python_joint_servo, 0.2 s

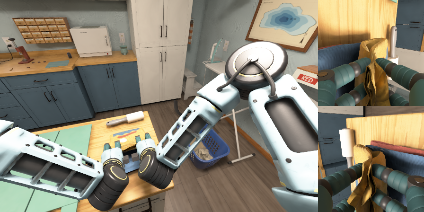R joints 122 14 -133 132 -142 74 134, 467 -61 946, 82 2 -58, -58 -2 -82, 2, tips 19 -12 130, 19 6 128, -19 7 128, -19 -11 131. L joints 124 7 -133 130 -136 75 139, 465 52 945, 82 3 -57, 57 2 82, 2, tips 18 12 130, 19 -7 128, -19 -8 129, -19 11 130. Torso joints 673. Base. Camera 137 -26 1387, 76 -24 -60, -30 -95 0
right.servo_j([2.124, 0.246, -2.325, 2.309, -2.481, 1.293, 2.337])
right.gripper.move(0.002)
right.move_thumb(0.019, -0.012, 0.130)
right.move_index(0.019, 0.006, 0.128)
right.move_middle(-0.019, 0.007, 0.128)
right.move_ring(-0.019, -0.011, 0.131)
left.servo_j([2.158, 0.127, -2.321, 2.262, -2.375, 1.305, 2.423])
left.gripper.move(0.002)
left.move_thumb(0.018, 0.012, 0.130)
left.move_index(0.019, -0.007, 0.128)
left.move_middle(-0.019, -0.008, 0.129)
left.move_ring(-0.019, 0.011, 0.130)
torso.move(0.673)
base.move(0.000, 0.000, 0.000)

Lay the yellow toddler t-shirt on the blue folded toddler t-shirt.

right.servo_j([2.076, 0.212, -2.346, 2.318, -2.538, 1.351, 2.394])
right.gripper.move(0.000)
right.move_thumb(0.018, -0.002, 0.126)
right.move_index(0.019, -0.006, 0.123)
right.move_middle(-0.019, -0.007, 0.122)
right.move_ring(-0.019, 0.008, 0.122)
left.servo_j([2.113, 0.089, -2.341, 2.269, -2.424, 1.358, 2.483])
left.gripper.move(0.000)
left.move_thumb(0.018, 0.001, 0.125)
left.move_index(0.019, 0.007, 0.122)
left.move_middle(-0.019, 0.007, 0.122)
left.move_ring(-0.019, -0.007, 0.121)
